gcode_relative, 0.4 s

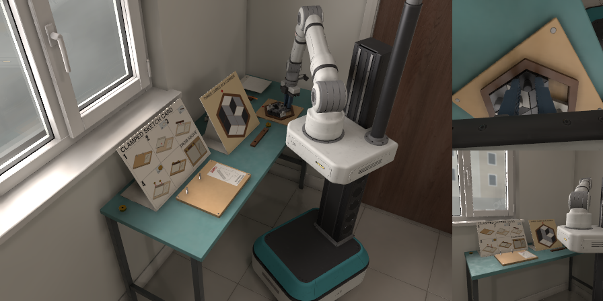R -184 -497 34, 8 0 -100, 5 100 1, 20. Base. Camera 1081 919 1231, -41 -66 -63, -85 53 -1

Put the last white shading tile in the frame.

G91 G1 X17.3 Y-15.7 Z34.1 A0.0 B0.0 C-2.1 S30.4
